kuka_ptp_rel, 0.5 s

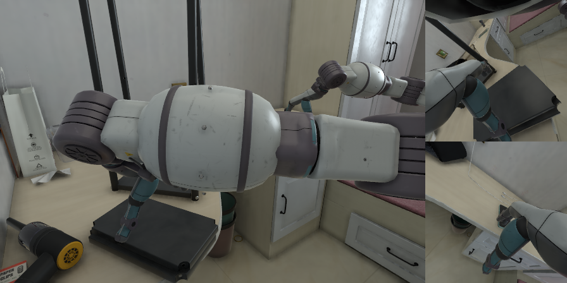R joints 142 14 -81 90 -118 91 -107, 855 140 854, 0 0 -100, 100 0 0, 119, tips 21 -14 152, 30 130 154, 6 130 155. L joints -2 110 29 27 152 -100 -109, 618 913 846, 13 5 -99, -48 88 -2, 119, tips 21 38 137, 30 -153 137, 6 -154 138. Torso joints 127. Camera 174 1062 1168, 78 -52 -34, -56 -83 -1

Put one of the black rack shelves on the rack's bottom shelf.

R: PTP_REL {A1 -0.05, A2 -0.08, A3 -0.04, A4 -0.14, A5 -0.04, A6 -0.07, A7 -0.06}
L: PTP_REL {A1 -1.08, A2 -0.45, A3 0.32, A4 0.47, A5 0.28, A6 0.89, A7 -0.42}
L: SET_thumb({thumb_x 0.0, thumb_y -6.3, thumb_z 4.2})
L: SET_index({index_x 0.0, index_y 5.5, index_z 3.7})
L: SET_middle({middle_x 0.0, middle_y 5.4, middle_z 4.3})
